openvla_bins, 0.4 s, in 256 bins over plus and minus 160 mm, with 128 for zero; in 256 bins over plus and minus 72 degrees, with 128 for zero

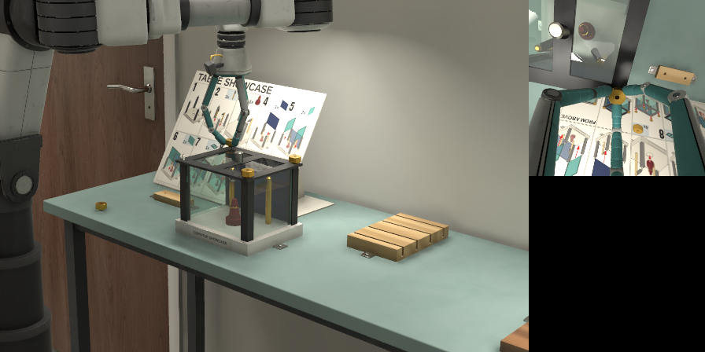R -72 -77 1899, -1 96 29, -51 -26 82, 18, tips 0 -14 198, 13 8 198, -14 8 198. Base. Camera 637, 1 -96 -28

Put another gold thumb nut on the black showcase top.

129 127 128 129 86 116 29 129 115 132 148 138 136 106 140 138 128 128 128
